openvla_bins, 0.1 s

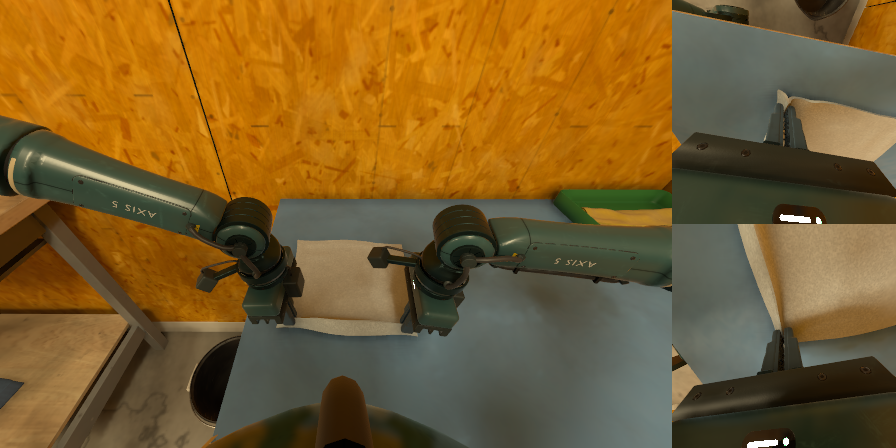R 124 170 450, -13 74 66, 8 -65 75, 4. L -83 162 461, 15 75 64, 7 -66 75, 4. Base. Camera 1246, 0 -76 -65

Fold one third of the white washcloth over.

128 130 126 128 128 128 3 128 130 126 127 127 129 4 128 128 128
